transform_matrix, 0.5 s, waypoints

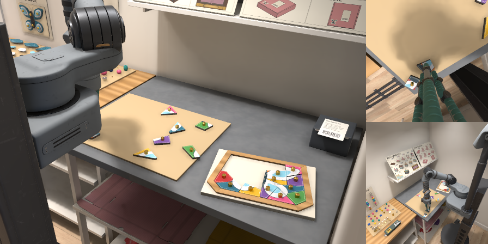R 366 208 48, -2 -1 -100, 17 -99 1, 24. Base. Camera -350 -589 666, 74 45 -50, 52 -85 1
matrix: 0.985 0.170 -0.019 0.366 0.170 -0.985 -0.011 0.208 -0.021 0.008 -1.000 0.048; gripper: 0.024
base: 0.000 0.000 0.000

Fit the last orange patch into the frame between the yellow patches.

matrix: 0.985 0.170 -0.009 0.366 0.170 -0.985 0.001 0.209 -0.009 -0.002 -1.000 0.033
